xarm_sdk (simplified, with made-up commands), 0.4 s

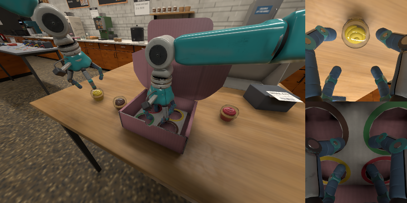R 440 7 893, 2 -1 -100, 92 39 2, 49, tips 0 -29 122, 31 0 123, 0 33 123, -33 0 123. L 549 315 965, 25 0 -97, -68 72 -17, 74, tips 0 44 123, 43 0 123, 0 -43 123, -43 0 123. Base. Head 5 36. Camera 163 8 1152, 81 7 -58, 9 -100 0
right.set_servo_cartesian([439.7, 6.9, 893.2, 178.9, 0.9, 112.8])
right.set_gripper_position(327)
right.move_thumb(0.0, -29.4, 122.2)
right.move_index(31.4, 0.0, 122.8)
right.move_middle(0.0, 32.5, 123.1)
right.move_ring(-32.9, 0.0, 123.0)
left.set_servo_cartesian([548.9, 314.8, 964.7, -169.9, 10.5, -134.8])
left.set_gripper_position(497)
left.move_thumb(0.0, 43.7, 123.1)
left.move_index(43.3, 0.0, 122.9)
left.move_middle(0.0, -43.5, 123.0)
left.move_ring(-43.5, 0.0, 123.1)
base.move(0.0, 0.0, 0.0)
head.move(5.1, 35.5)

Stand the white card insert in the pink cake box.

right.set_servo_cartesian([439.1, 6.5, 890.1, 179.2, 0.9, 112.8])
right.set_gripper_position(510)
right.move_thumb(0.0, -44.1, 123.1)
right.move_index(43.9, 0.0, 123.1)
right.move_middle(0.0, 44.3, 123.2)
right.move_ring(-44.2, 0.0, 123.2)
left.set_servo_cartesian([550.2, 314.8, 963.8, -169.9, 10.4, -134.8])
left.move_thumb(0.0, 43.3, 122.9)
left.move_index(43.6, 0.0, 122.9)
left.move_middle(0.0, -43.8, 123.1)
left.move_ring(-43.8, 0.0, 123.1)
